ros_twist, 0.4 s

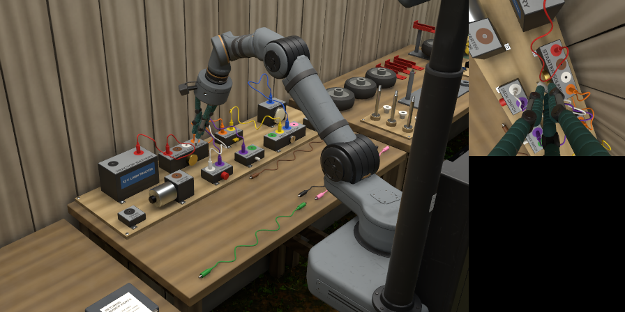R 756 -63 143, 31 8 -95, 88 36 32, 9. Base. Camera -398 932 937, 61 -61 -50, -70 -71 1

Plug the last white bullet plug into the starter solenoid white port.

twist: {linear: {x: 0.109, y: -0.030, z: 0.036}, angular: {x: -0.90, y: -0.59, z: 0.06}}
gripper: {position: 0.000}
cmd_vel: {linear: {x: 0.000, y: 0.000}, angular: {z: 0.000}}
